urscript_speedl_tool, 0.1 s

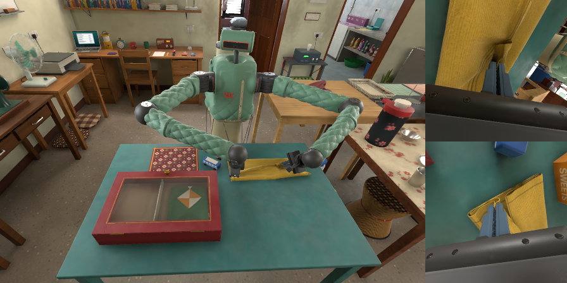R 132 787 714, 3 94 35, 8 -35 93, 2. L 423 785 781, -24 77 58, -30 -63 71, 3. Base. Camera 813, 2 63 78, 100 -3 0

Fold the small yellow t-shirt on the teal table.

speedl(in_tool([0.000, -0.005, 0.000, 0.00, 0.00, 0.00]), a=5) # right
rq_move(250) # right
speedl(in_tool([-0.006, -0.005, 0.004, 0.00, 0.00, 0.00]), a=5) # left
rq_move(245) # left
set_base([0.000, 0.000, 0.00])
